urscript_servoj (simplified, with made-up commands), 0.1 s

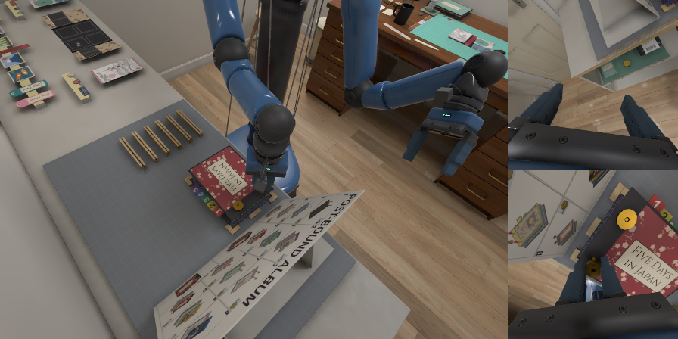R joints -35 47 60 0 -106 -160, 573 133 99, 0 0 -100, 26 -97 0, 26. L joints 54 19 122 44 -112 87, 460 494 225, 69 -15 -71, -69 -45 -58, 94. Torso joints 627. Base. Camera 926 172 670, -56 -10 -82, -30 95 8
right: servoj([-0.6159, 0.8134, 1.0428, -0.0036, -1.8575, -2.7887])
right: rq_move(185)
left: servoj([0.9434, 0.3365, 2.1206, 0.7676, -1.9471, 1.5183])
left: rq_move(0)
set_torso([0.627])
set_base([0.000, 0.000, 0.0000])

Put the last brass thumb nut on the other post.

right: servoj([-0.6130, 0.8228, 1.0167, -0.0038, -1.8395, -2.7916])
right: rq_move(213)
set_base([0.000, 0.000, -0.0001])
